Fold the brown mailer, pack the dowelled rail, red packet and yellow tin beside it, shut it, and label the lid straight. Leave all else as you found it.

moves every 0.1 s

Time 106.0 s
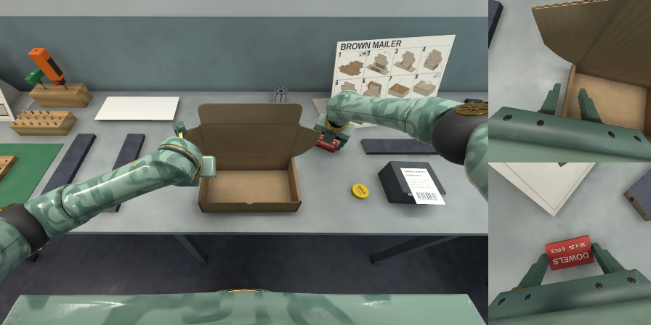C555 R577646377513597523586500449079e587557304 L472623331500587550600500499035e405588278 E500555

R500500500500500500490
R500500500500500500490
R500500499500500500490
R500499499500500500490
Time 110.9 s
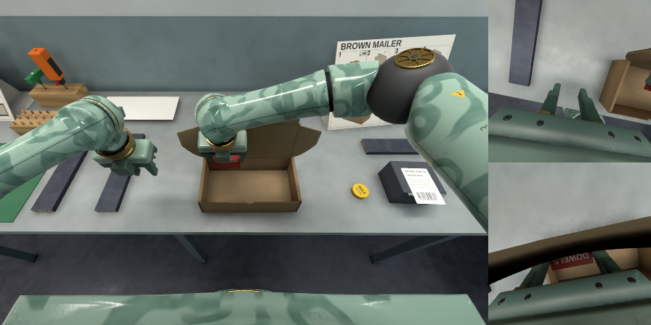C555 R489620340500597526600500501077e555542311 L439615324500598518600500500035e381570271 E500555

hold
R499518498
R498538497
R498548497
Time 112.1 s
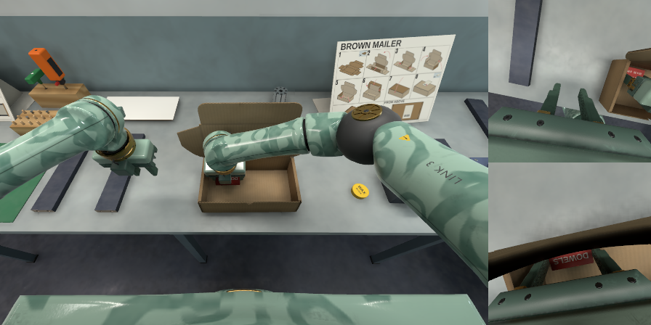C555 R488646340500597526600500501077e550560307 L439615325500598518600500500035e381570271 E500555

R500502500500501500514
hold
R500501499500500500500
R500499499e499496501
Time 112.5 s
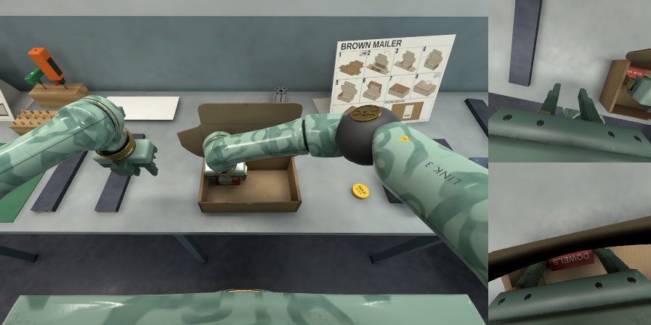C555 R488646340500597526600500501091e550560306 L439616324500598518600500500035e381570271 E500555

R501495500
R500478500
R501458500
R502448499
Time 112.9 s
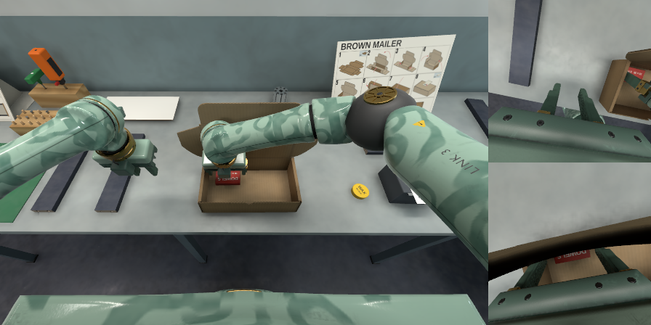C555 R489635340500596526600500501091e552553309 L439616324500598518600500500035e381570271 E500555

R505450498500501499500
R513458494500503499500
R523468489499504500497
R535479484499506500500e533475502
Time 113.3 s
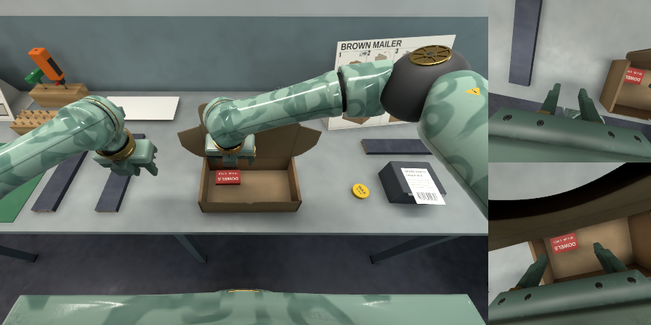C555 R495619337500596526600501496088e560541311 L439616324500598518600500500035e382570271 E500555

R544488481500507500500
R549493479500508499500
R550495478499509499500
R551495477499509499500
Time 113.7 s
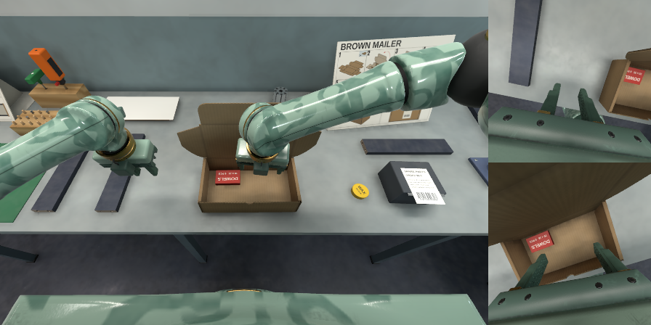C555 R515616328504596526599500485088e576534310 L439616324500598518600500500035e381570271 E500555

R551495478499509499497
R551498481499510500497
R552501486500511500500
R553505492500512499500
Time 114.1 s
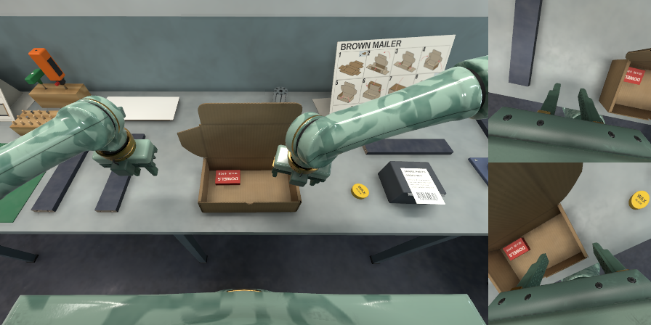C555 R536616321507596526596501471085e595531304 L439616325500598518600500500035e381570271 E500555

R553507498499513499500
R553510502499513499500
R553511504500513500496
R553512505500514499500
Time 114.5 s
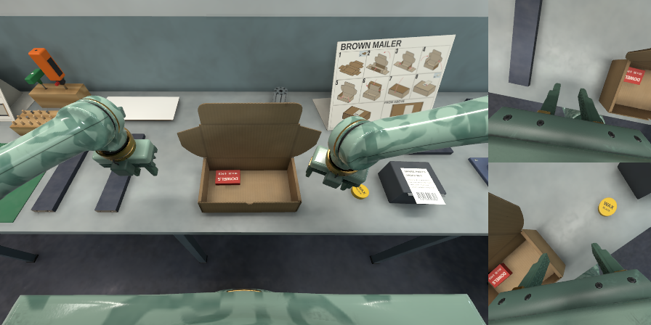C555 R558620322512597523588501453081e611533293 L439616324500598518600500500035e381570271 E500555

R553511505500514499500
R553511505500514499500
R553512505500514500497
R552512505500514500500e524512469
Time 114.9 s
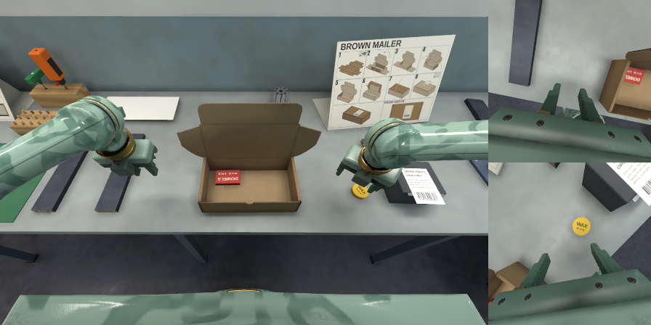C555 R581625324516597520577500436078e623535281 L439616325500598518600500500035e381570271 E500555

R549510504501512500500e520514470
R532506502501508499500
hold
hold
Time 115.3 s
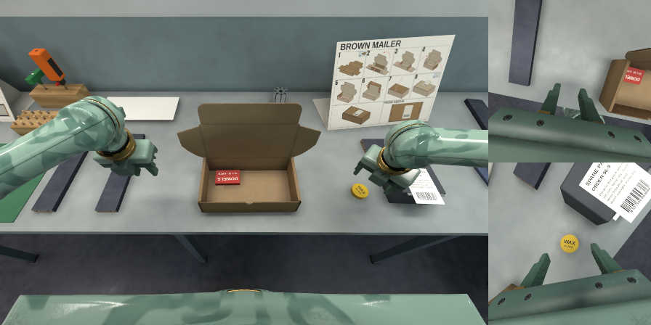C555 R592628325519596519571500429078e629539273 L439616325500598518600500500035e381570271 E500555

R499500500500500500500
R500500500
hold
R500501500
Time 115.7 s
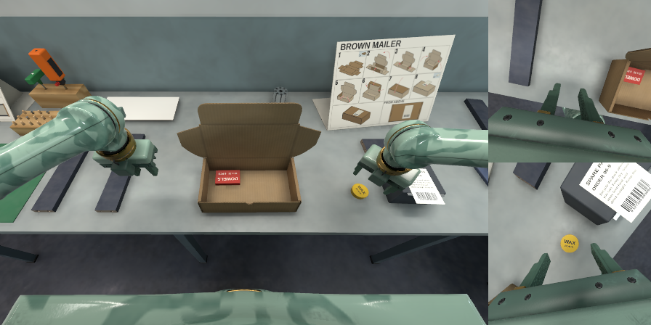C555 R592628325519596519571500429078e628539273 L439616325500598518600500500035e381570271 E500555

R501513503
R503527505
R503535505
R501534503
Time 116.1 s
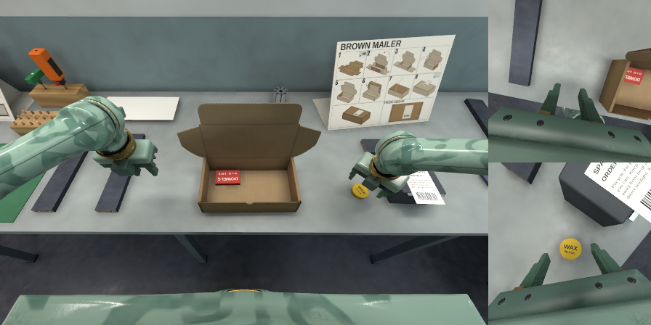C555 R593639327519596518570500429078e626543276 L439616325500598518600500500035e381570271 E500555

R500528501
R500521499
R500511499
hold
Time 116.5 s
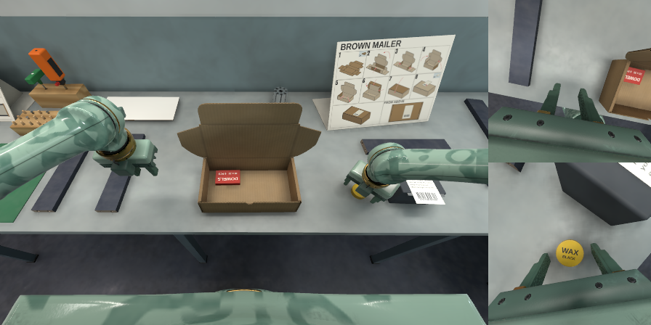C555 R593647327519596519571500429078e624548279 L439616325500598518600500500035e381570271 E500555

hold
R500499500500500500460
R500500500500500500460
R500500500500500500460
R500500499500500500490
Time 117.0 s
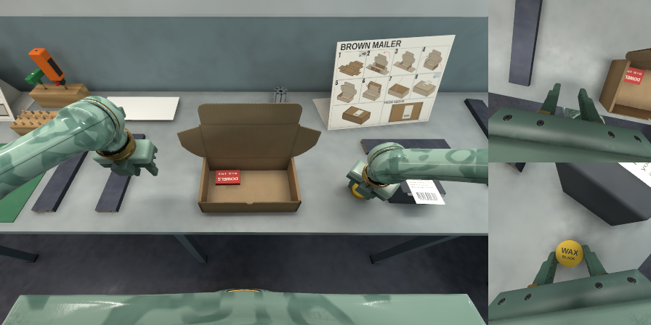C555 R593647327519596519571500429048e624548279 L439616325500598518600500500035e381570271 E500555

R500500499500500500490
R500500500500500500490
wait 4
R499478500
R496458499500499500500e510477492
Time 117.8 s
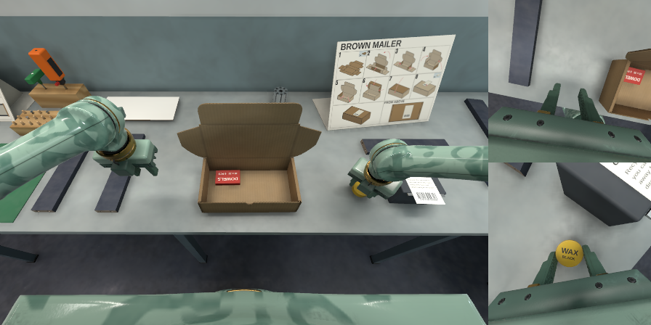C555 R592641327519596519571500429048e624547278 L439616324500598518600500500035e381570271 E500555

R488453499500496500500
R478461498500494500500
R465470499499491500500
R455478498499488500500
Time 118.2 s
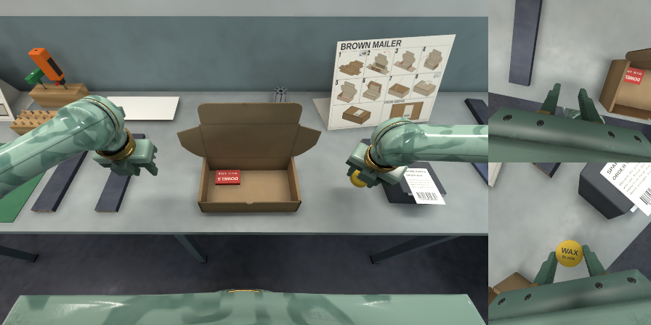C555 R581626327516597520578500437048e625539278 L439615324500598518600500500035e381570271 E500555

R449482498500486500500
R447483498500485500500
R446485498500485500500e471493530
R447487500500485500500e468492530
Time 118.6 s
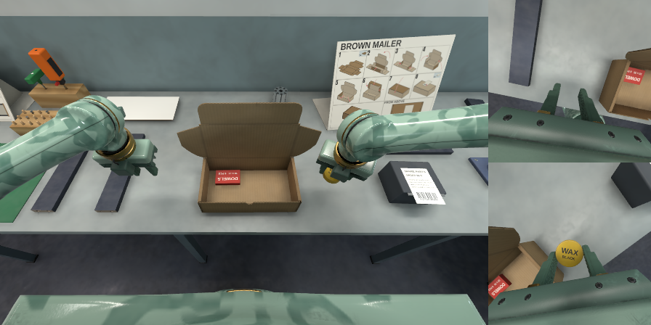C555 R559620326512596524589500455048e616537290 L439616325500598518600500500035e381570271 E500555

R447491504500484500500
R448495510500483501500
R448500516500482501500
R449503519500481501500
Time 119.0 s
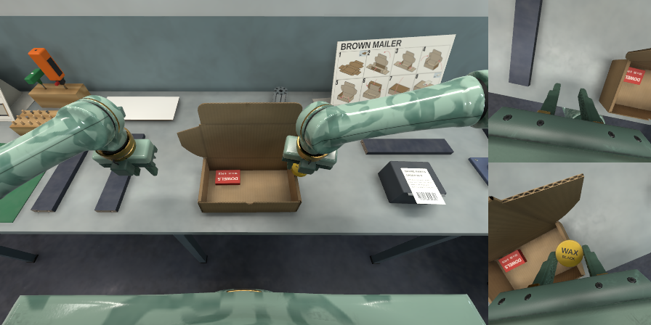C555 R537618331506597525598499479048e600536301 L439615324500598518600500500035e381570271 E500555

R449505521500480501500
R452505521500481501500
R470504513501488500500
R489501504501495501500
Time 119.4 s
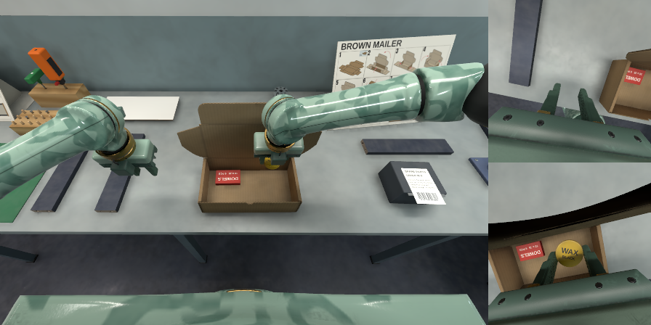C555 R521620338501597526600499500048e586540307 L439616324500598518600500500035e382570271 E500555

hold
hold
hold
hold
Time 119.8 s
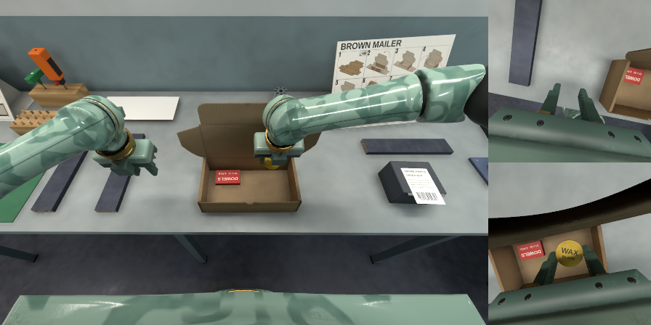C555 R521620338500597526600500501048e587540307 L439615324500598518600500500035e382570271 E500555

R504512503
R507524506
R505531504
R502531501
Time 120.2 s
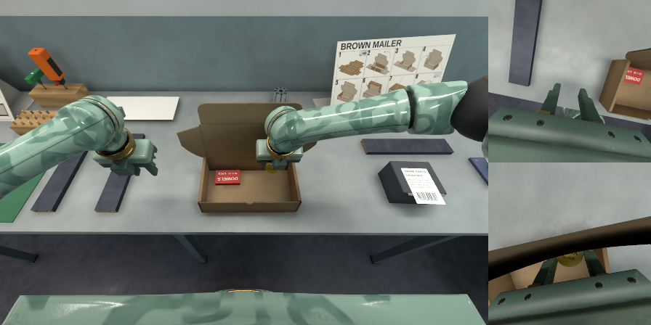C555 R523630340500597526600500501048e586546306 L439615324500598518600500500035e381570271 E500555

R500532499
R500530499
R500524501
R500518501e494509499
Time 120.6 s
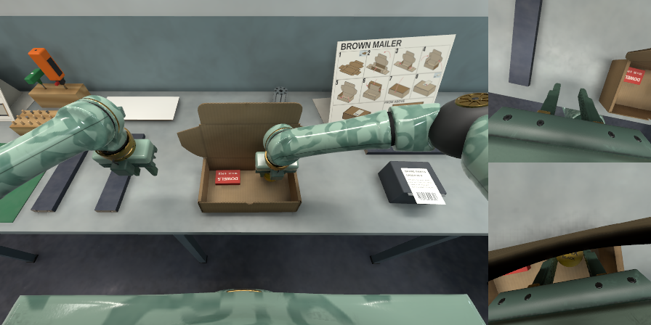C555 R523642340500597526600500501048e584554306 L439615324500598518600500500035e381570271 E500555

R500515501
R500513501
R500508501
hold
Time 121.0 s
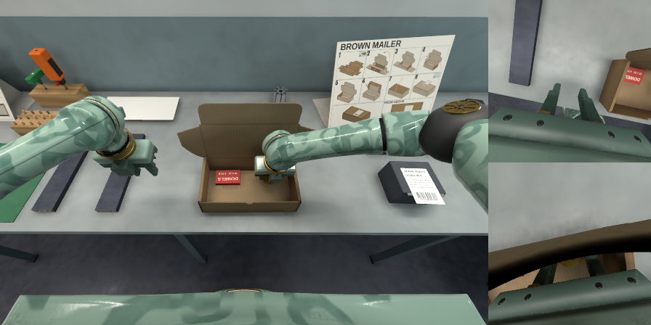C555 R523646341500596526600500500048e582557306 L439616325500598518600500500035e382570271 E500555

hold
R500500500
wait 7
R500500500500500500512 L498497499500501500508
L486484494500502500500
